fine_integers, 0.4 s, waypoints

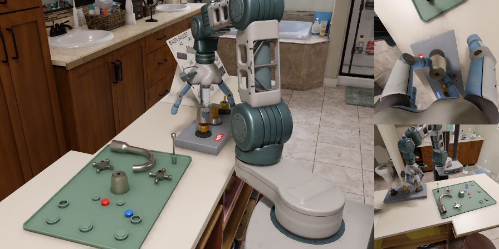R 409 -352 121, 0 0 -100, 39 -92 0, 37, tips 0 -28 156, 97 0 156, 0 28 156, -97 0 156. Base. Camera 83 696 589, 31 -85 -43, -94 -34 -1
40871,-35221,12099,-30774,-6175,32,3682,0,-2819,15609,9723,0,15557,0,2763,15616,-9713,0,15564,0,0,0

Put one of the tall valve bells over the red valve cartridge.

40856,-35273,8660,-30784,-6174,26,2186,0,-1731,15234,9732,0,15549,0,1110,14904,-9721,0,15557,5,1,-1
